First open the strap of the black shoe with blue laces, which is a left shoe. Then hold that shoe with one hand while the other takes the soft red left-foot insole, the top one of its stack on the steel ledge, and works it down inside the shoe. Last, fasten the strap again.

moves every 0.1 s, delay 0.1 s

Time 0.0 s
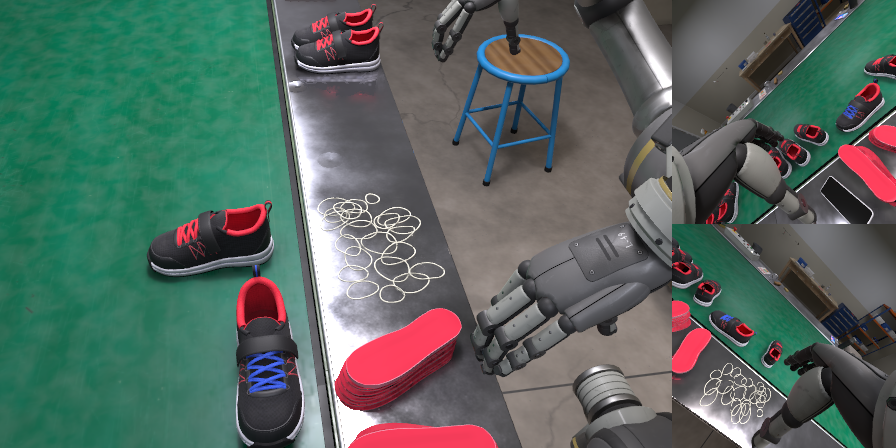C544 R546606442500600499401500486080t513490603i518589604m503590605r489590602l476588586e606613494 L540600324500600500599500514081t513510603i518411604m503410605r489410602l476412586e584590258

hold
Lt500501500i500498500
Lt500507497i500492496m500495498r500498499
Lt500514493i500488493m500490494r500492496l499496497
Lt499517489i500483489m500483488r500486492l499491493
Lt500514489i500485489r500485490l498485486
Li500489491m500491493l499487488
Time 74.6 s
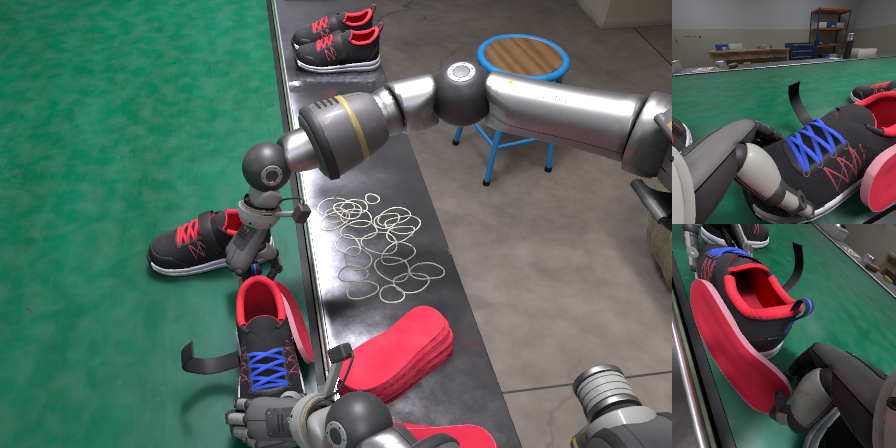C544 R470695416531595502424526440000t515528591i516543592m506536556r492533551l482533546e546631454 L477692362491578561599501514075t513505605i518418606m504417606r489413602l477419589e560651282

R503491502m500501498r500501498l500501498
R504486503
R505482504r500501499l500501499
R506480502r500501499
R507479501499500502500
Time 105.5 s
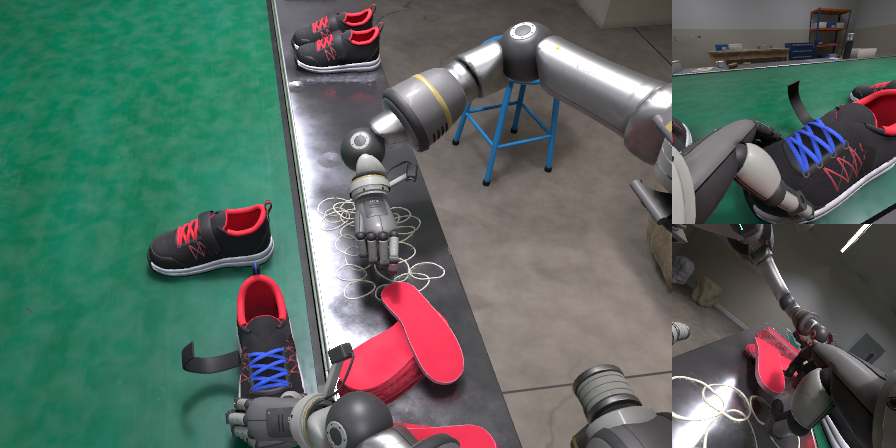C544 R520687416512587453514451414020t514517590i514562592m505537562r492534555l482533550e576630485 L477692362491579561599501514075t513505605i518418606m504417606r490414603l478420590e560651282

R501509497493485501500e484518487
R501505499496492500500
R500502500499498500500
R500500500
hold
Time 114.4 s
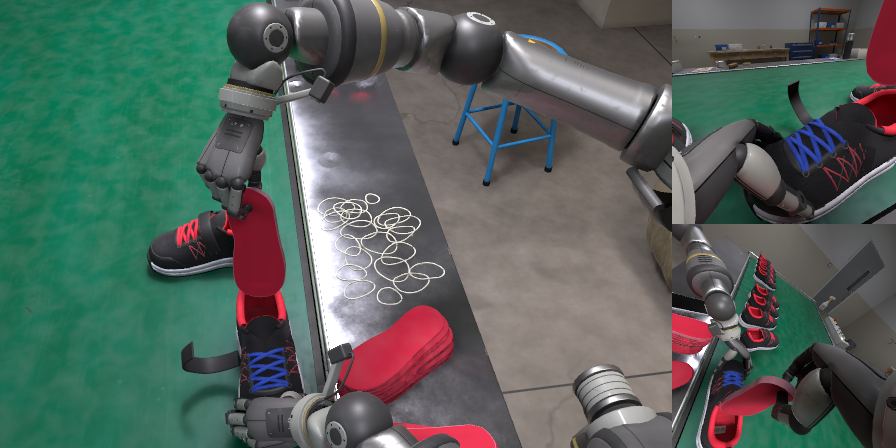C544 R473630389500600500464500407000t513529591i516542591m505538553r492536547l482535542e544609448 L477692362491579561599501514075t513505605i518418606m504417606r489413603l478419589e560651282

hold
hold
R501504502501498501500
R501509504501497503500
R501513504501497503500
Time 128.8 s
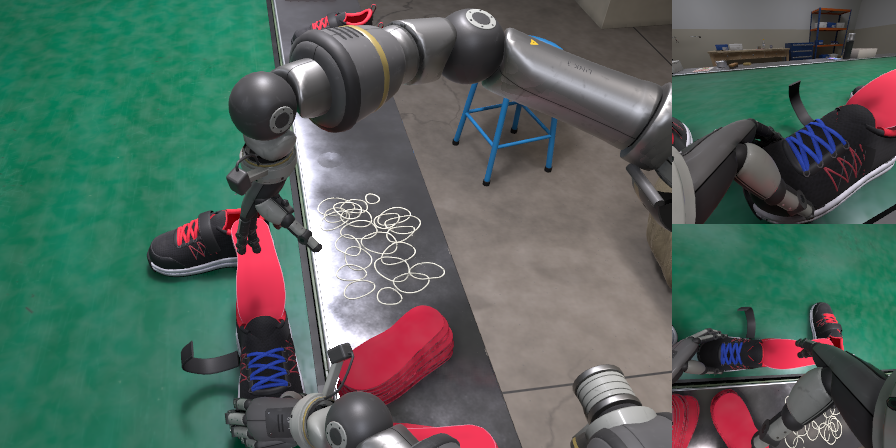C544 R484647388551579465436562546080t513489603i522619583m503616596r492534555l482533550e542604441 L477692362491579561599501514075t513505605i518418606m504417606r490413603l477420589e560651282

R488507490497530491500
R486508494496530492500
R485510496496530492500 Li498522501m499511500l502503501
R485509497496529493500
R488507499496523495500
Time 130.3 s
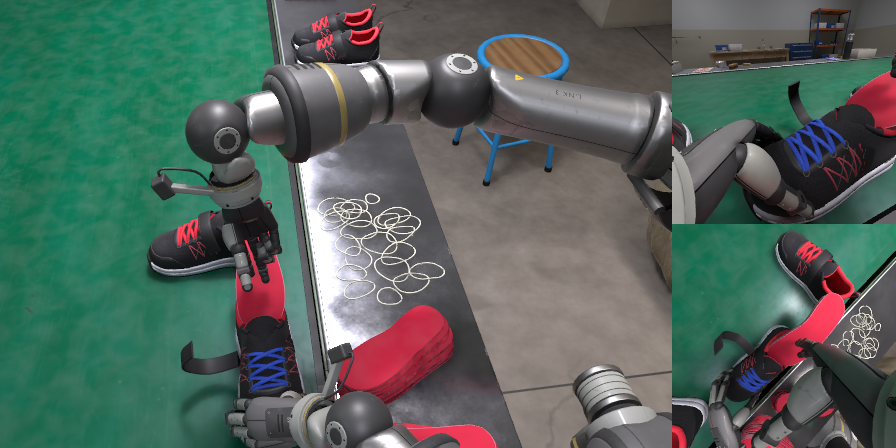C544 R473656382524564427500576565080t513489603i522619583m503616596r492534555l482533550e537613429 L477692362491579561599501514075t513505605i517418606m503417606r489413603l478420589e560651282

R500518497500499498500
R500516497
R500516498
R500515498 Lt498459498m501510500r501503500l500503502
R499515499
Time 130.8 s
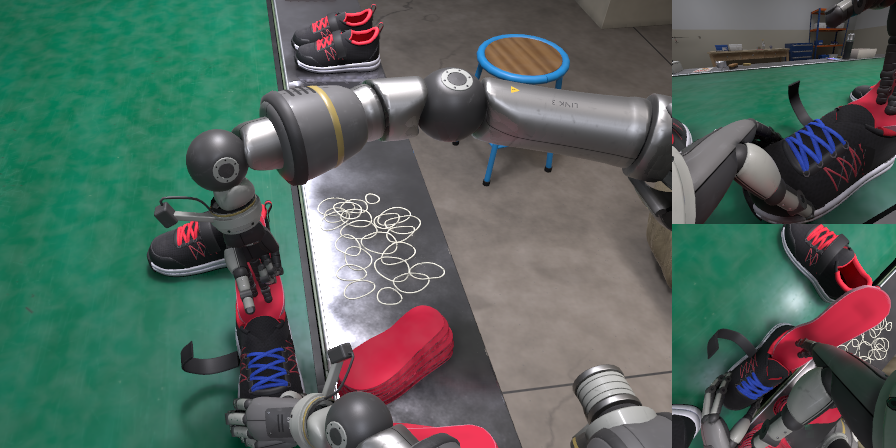C544 R473665380526563427501576565080t513489603i522619583m504616596r492534555l482533550e536617427 L477692362491579561599501514075t513505605i517418606m503417606r489413603l478420589e560651282

R499515498498501499500
R499517499496501499500 Li500522502r500504501l499504502
R498516499496501499500
R498512500496501499500
R499509500495500499500
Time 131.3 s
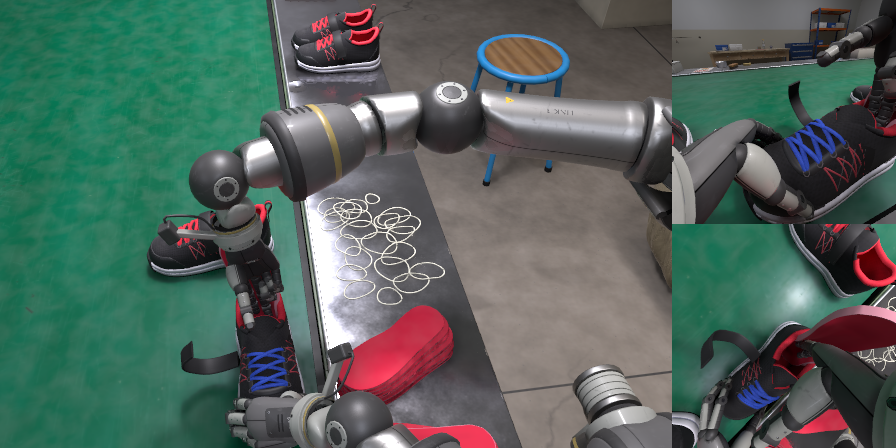C544 R472672380525560424503578562080t513489603i521619584m504616597r492534555l482533550e536622427 L477692362491579561599501514075t513505605i517417606m504417606r489413602l478420590e560651282

R499505501
hold
hold
R499506500498501500500
R499511499496501500500
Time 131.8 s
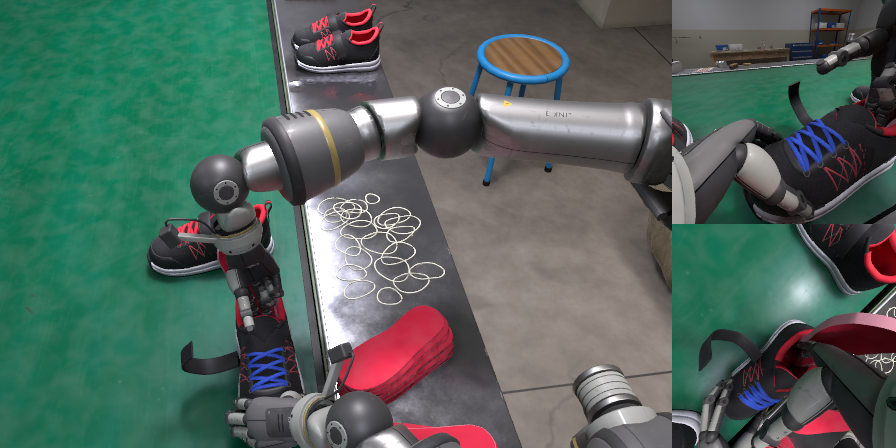C544 R472674379525556421503581559080t513489603i521618584m504616597r492534555l482533550e536624427 L477692362490579561599501514075t513505605i517417606m504417606r489413602l478420590e560651282

hold
R499503500
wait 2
R499503500
R500504499
hold
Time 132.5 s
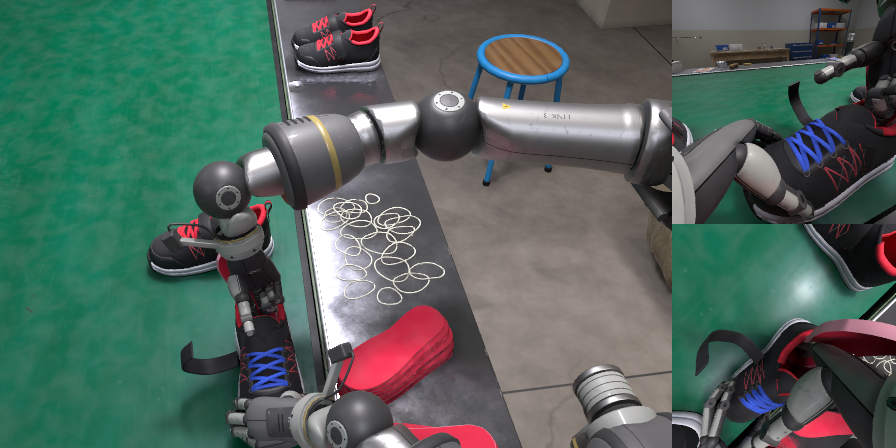C544 R472676379524554420504582557080t513489603i521618584m504616597r492534555l482533550e536626428 L477692362490579561599501514075t513505605i517417606m504417606r489413602l478420590e560651282

hold
R499502499
hold
hold
R500503499
R500504498
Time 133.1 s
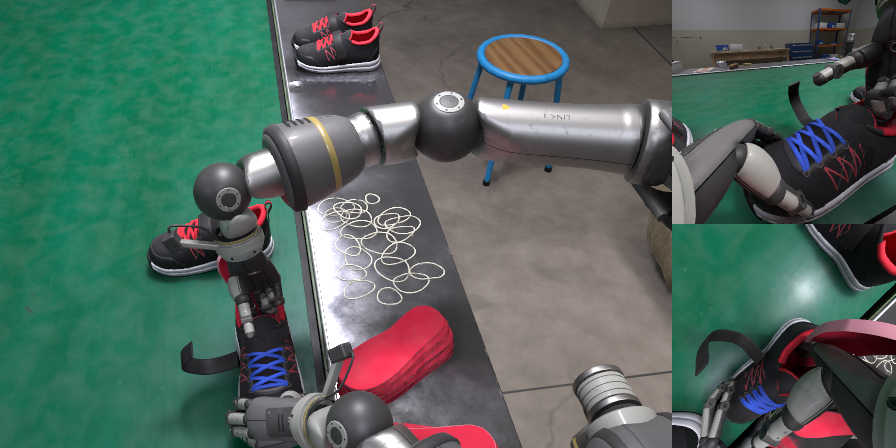C544 R472677379524555420504582557080t513489603i521619584m504616596r492534555l482533550e536626428 L477692362490579561599501514075t513505605i517417606m504417606r489413602l478420590e560651282

Lm500511500r502504501
hold
hold
R499502498496500499500
R498501497493501498500
R499501495489501498500
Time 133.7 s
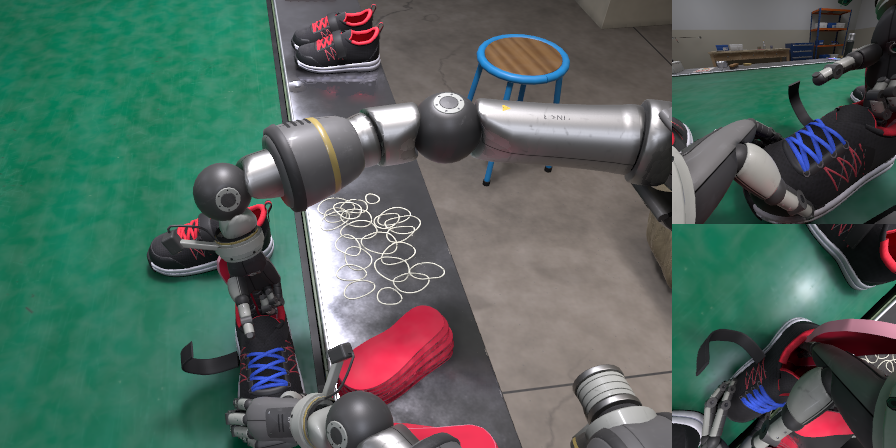C544 R472677378524552418505583555080t513489603i521619584m503617596r492534555l482533550e536627427 L477692362490579561599501514075t513505605i517417606m503417606r490413603l478420590e560651282

R500500492486501498500
R501500492484502500500
R503501491485502502500e505507523
R503502492489501502500e504504516
hold
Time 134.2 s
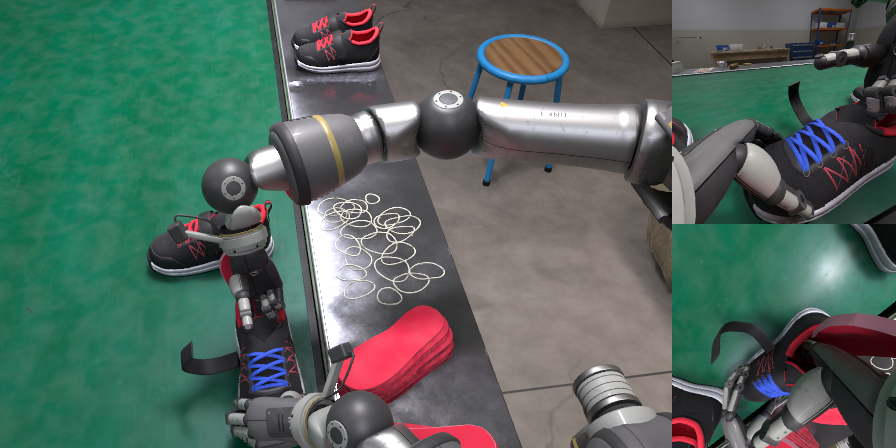C544 R472674376521534408505593536080t513489603i522620582m503617596r492533555l482533550e537630433 L477692362490579561599501515075t513505605i517417606m503417606r490413603l478420590e560651282

hold
hold
R500498498500499499500
R499493499503499498500
R497492501505499498500
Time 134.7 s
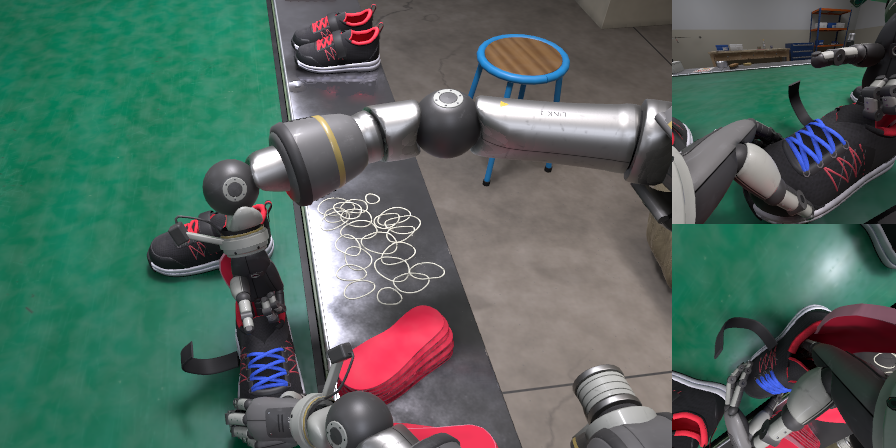C544 R473674375522534409506593536080t513489603i522619583m503616596r492533555l482533550e537630434 L477692362490579561599501514075t513505605i517418606m503417606r490413603l478420590e560651282

R498496504508499499500
R498501504510498500500
R498502505511498500500
R500506507513498501500
R502511509514497502500 Lt499459498i499521501r500504501
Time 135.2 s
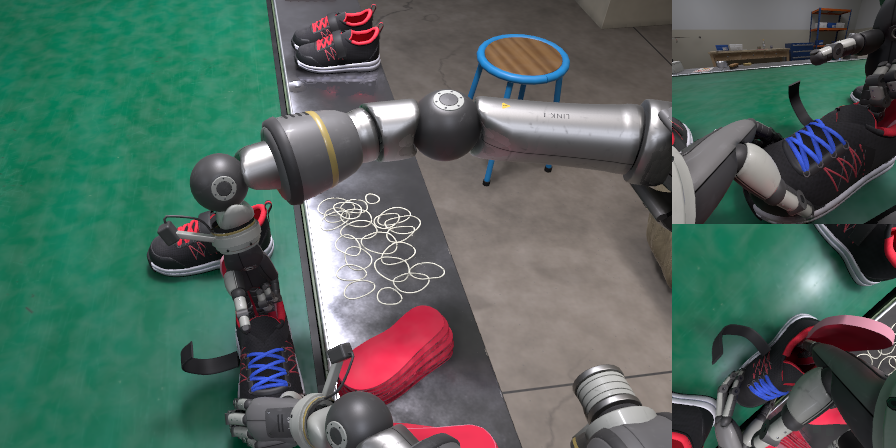C544 R472673377525549417505585552080t513489603i522619583m503616596r492533555l482533550e536626428 L477692362490579561599501514075t513505605i517418606m503417606r490413603l478420590e560651282

R501512506509498502500
R499511503502500500500
R499508500494501498500
R499503496489502497500
R498500494486503497500
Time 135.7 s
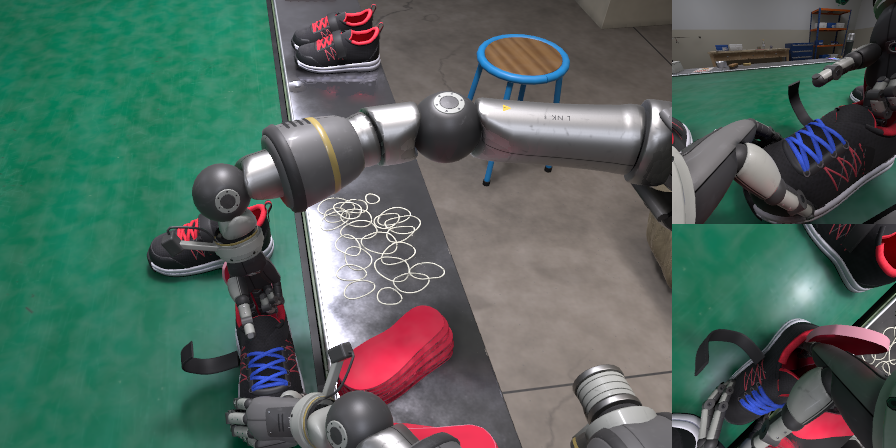C544 R472677379525554420504582556080t513489603i521618584m504616597r492533555l482533550e536626427 L477692362491579561599501514075t513505605i517418606m503417606r489413603l478420590e560651282

R499499492485502498500
R501499492485502501500
R504500492485502503500
R504502492489501502500
hold
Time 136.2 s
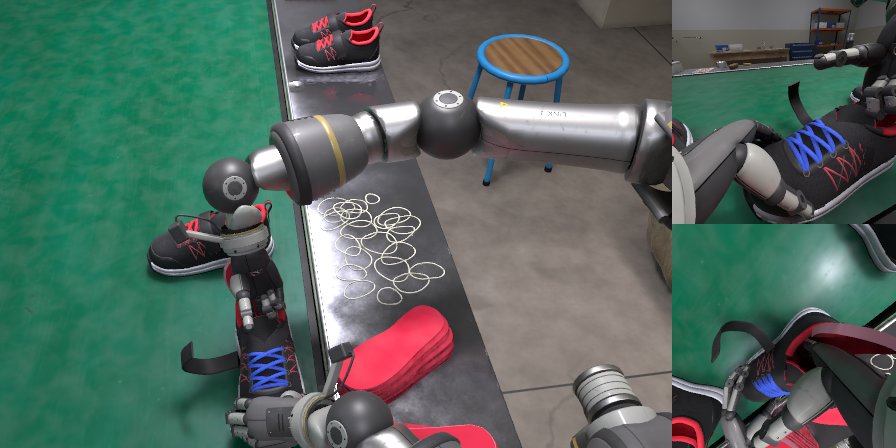C544 R473674376521534408505593536080t513489603i522620582m504616596r492533554l482533550e537630434 L477692362490579561599501514075t513505605i517418606m503417606r489413603l478420590e560651282

R499503497
hold
hold
R499499499499499499500
R498493500501499498500
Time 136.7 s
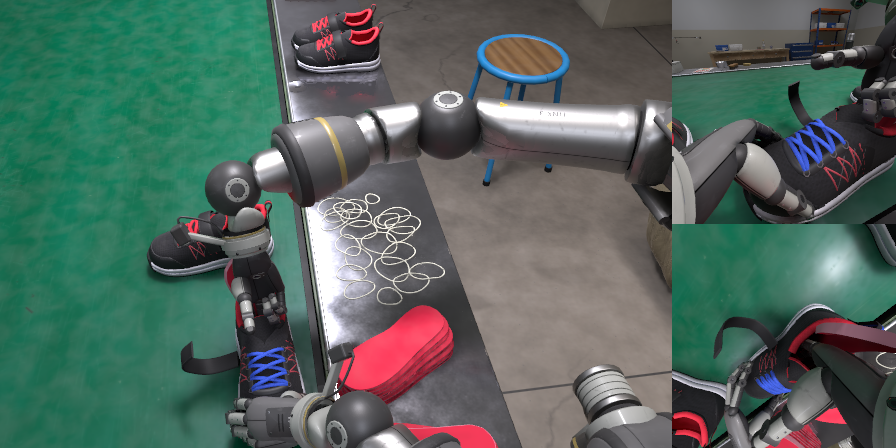C544 R473674375521532408505594534080t513489603i522620583m504616596r492533554l482533550e538631435 L477692362490579561599501514075t513505605i517418606m503417606r489413603l478420590e560651282

R497491501505499499500e497488491
R497495504508499500500
R498500504509498500500
R498502504510498499500
R499504506512498500500
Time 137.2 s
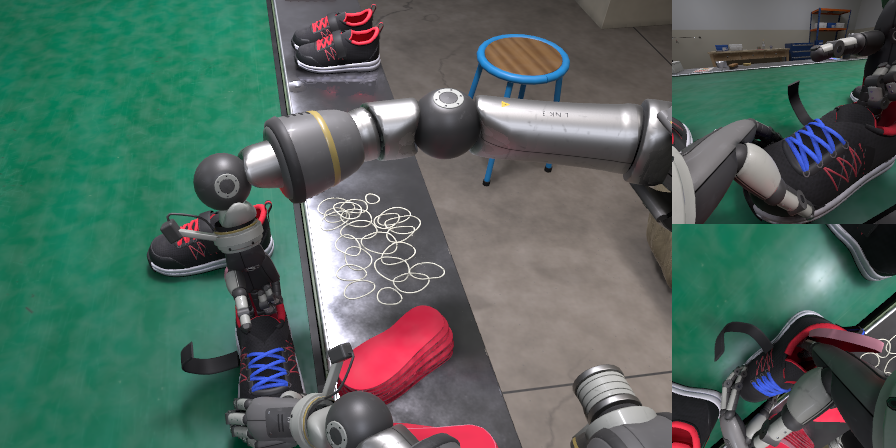C544 R472672376524544413506589546080t513489603i522619583m504616596r492533555l482533550e536627430 L477692362491579561599501514075t513505605i517418606m503417606r489413603l478420590e560651282

R501509509515498502500
R501512508512498502500
R500512504
R499509501497501499500
R499504497490502498500
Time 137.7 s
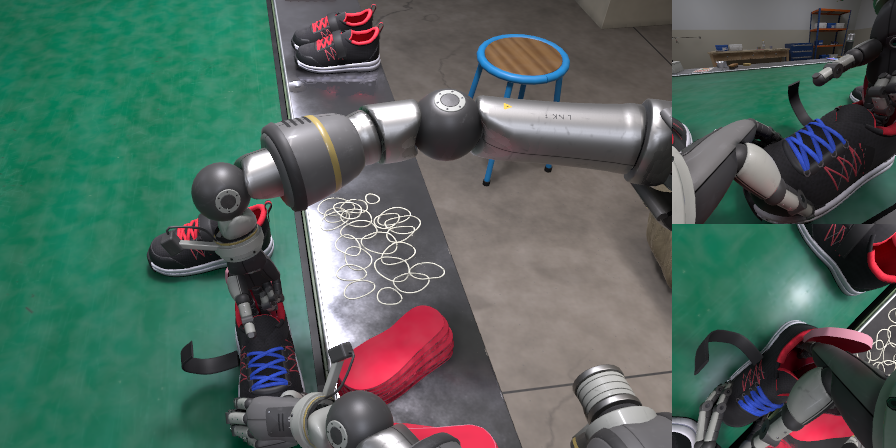C544 R472677379525558423502579561080t513489603i521618584m504615597r492533555l482533550e536625427 L477692362491579561599501514075t513505605i517418606m503417606r489413603l478420590e560651282

R498501494487502498500
R499500492485502497500 Lt497458498
R501499492485502499500
R503500492484502502500
R503501492487501502500
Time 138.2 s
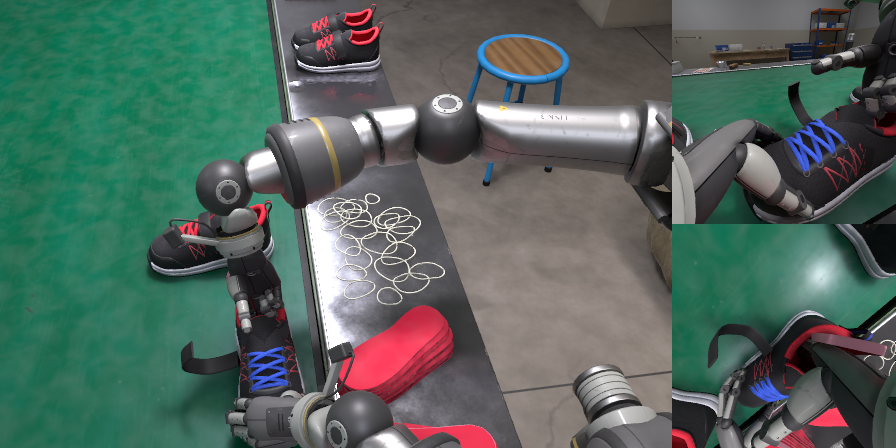C544 R472675376523539411506591541080t513489603i521622580m504616596r492533555l482533550e536629430 L477692362490579561599501514075t513505605i517418606m503417606r489413603l478420590e560651282

hold
R500503496
hold
hold
R499499500499500500500e500496500
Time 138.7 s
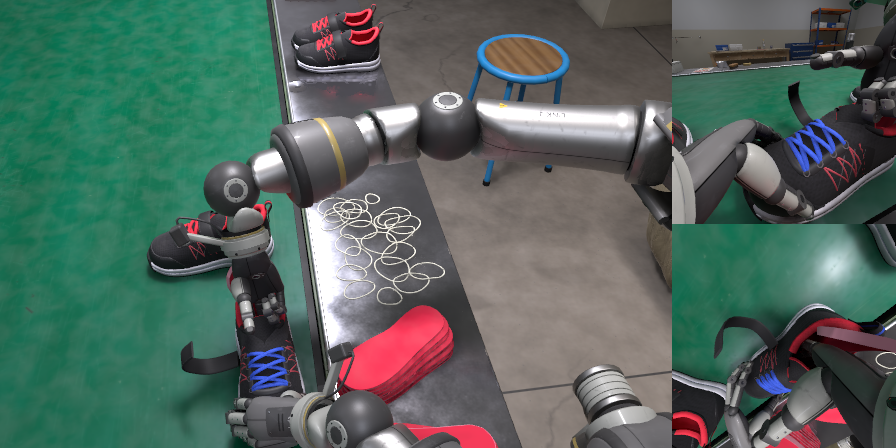C544 R473674375522532408505594534080t513489603i522620583m504616596r492533554l482533550e537631434 L477692362491579561599501514075t513505605i517418606m503417606r489413603l478420590e560651282

R498493500501500499500e498492496
R497492501505499499500
R498496503508498499500
R498500504509498499500
R498501505510499500500
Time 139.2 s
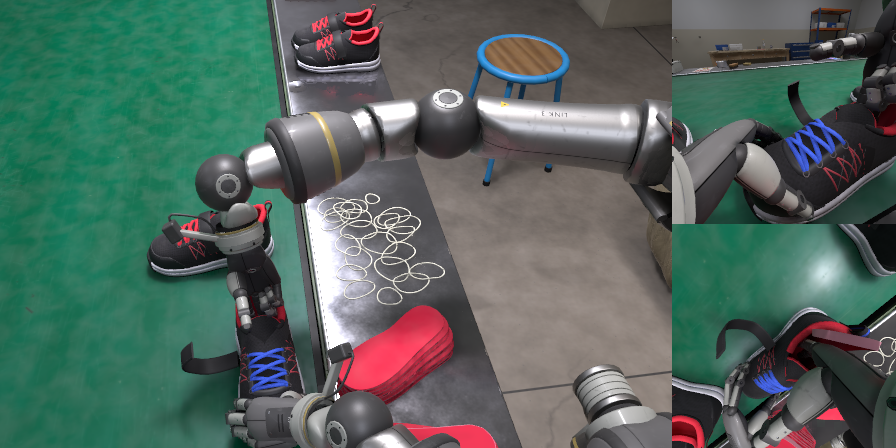C544 R472672376524540412506590543080t513489603i522619583m504616596r492533555l482533550e536628431 L477692362491579561599501514075t512505605i517418606m503417606r489413603l478420590e560651282

R499504506512498501500
R501509509515497502500
R501512507512498502500
R500512504
R499509502497501499500
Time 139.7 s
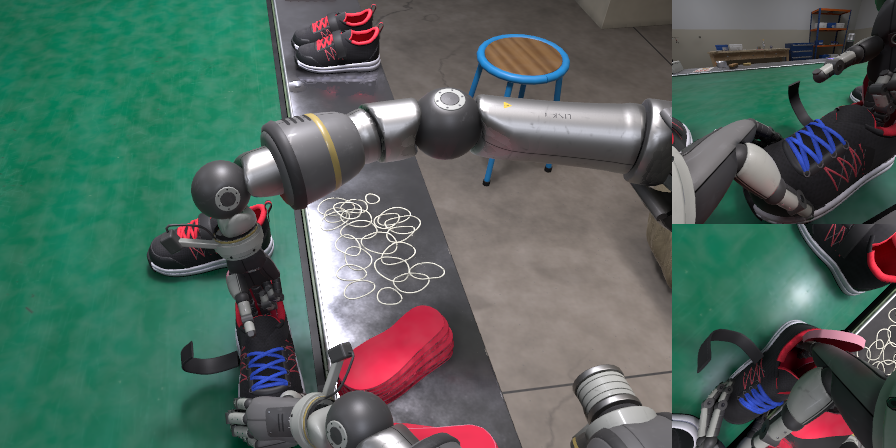C544 R472676379525559423502579561080t513489603i521618584m504615597r492533555l482533550e536625427 L477692362491579561599501514075t513505605i517418606m503417606r489413603l478420590e560651282

R498504498490502498500
R498501494486502497500
R499500492485502497500
R501499492485502499500
R503500492484502502500
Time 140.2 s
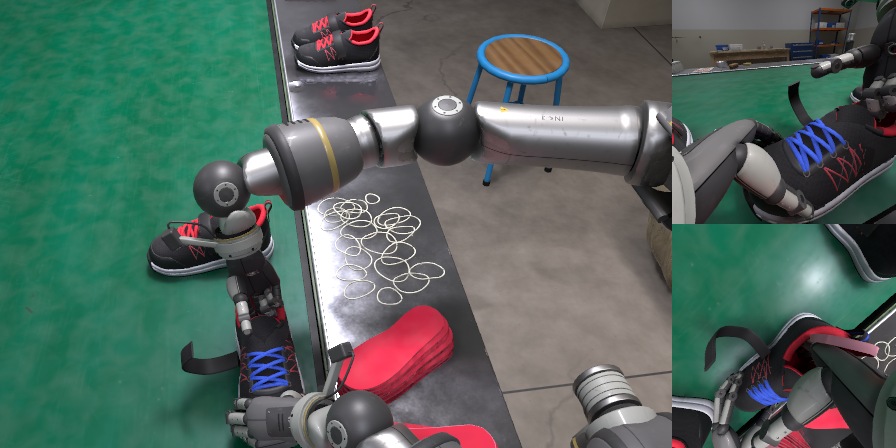C544 R472676377524543413507589546080t513489603i521621581m504616596r492533555l482533550e536628428 L477692362490579561599501514075t513505605i517418606m503417606r489413603l478420590e560651282

R503501492487501502500e505506518
R502503493
hold
hold
R500497499500500499500
